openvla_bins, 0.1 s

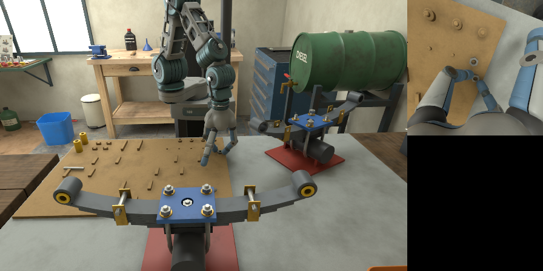R 58 49 895, 2 89 46, 89 20 -42, 16, tips 0 -17 157, 124 0 138, 0 18 157, -124 0 138. Base. Camera 487, -2 -89 -46

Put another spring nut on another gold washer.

128 128 128 128 128 128 10 128 129 127 128 128 128 128 125 126 128 128 128 128 128 128
